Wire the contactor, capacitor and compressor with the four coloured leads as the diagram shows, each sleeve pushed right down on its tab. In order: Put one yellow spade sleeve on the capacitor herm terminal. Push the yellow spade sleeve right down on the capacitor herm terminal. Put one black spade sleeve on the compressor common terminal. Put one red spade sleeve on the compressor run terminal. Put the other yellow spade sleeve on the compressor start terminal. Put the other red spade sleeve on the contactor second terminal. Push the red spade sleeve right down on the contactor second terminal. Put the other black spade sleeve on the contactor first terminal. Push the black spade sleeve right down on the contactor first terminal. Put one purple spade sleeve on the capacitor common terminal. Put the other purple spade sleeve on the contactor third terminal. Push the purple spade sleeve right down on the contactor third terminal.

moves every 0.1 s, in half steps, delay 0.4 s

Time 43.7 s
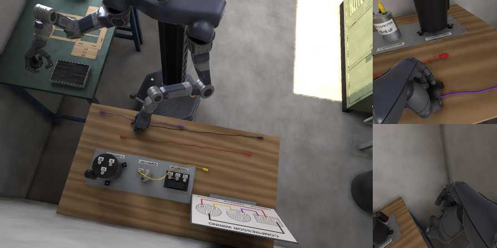C571 R358755391534564432411500455013t517527607i518567608m506544574r490540566l479539559e365790477 L445842361453588504510500599002t518467606i518443608m507457574r490459566l479461559e542825412

Li501505498m500500497r500500497
Lm500500497r500500497l501499497
Lm500500497
Lm500500497r500500497l500500498
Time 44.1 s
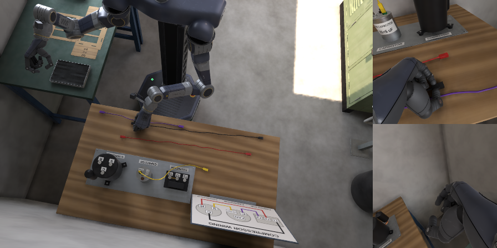C571 R358755391534564432411500455013t517527607i518567608m506544574r490540566l479539559e365790477 L445842361453588504510500600001t518466606i519443608m507456572r490460563l479461558e542825412

Lm500500497r500500497l500500498
L501502501t500493497i501507497m500500497l500500498
L501492501t501486493i503513493m500499498r500499499l500499499
L501476501t502479487i504520486m500499498l500499499
L501458501m500499498r499499499l500499499
L503448503499500499500t501483490i503516489m500499497r499499498l500499498
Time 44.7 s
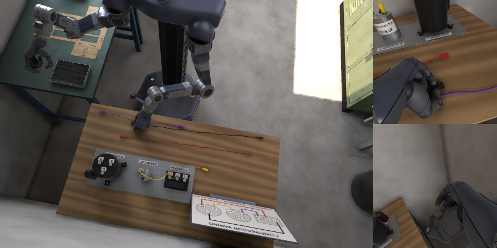C571 R358755391534564432411500455013t517527607i518567608m506544574r490540566l479539559e365790477 L445842361453588504510501600001t518466606i519443608m507456567r490460559l479460554e541825412

L499446501490508493500t500487494i502512493r500499498e496476449
L493448502481518488500t500489494i501511493r500499498
L484448502478522482500r500499499l500499499
L477446500477522481500
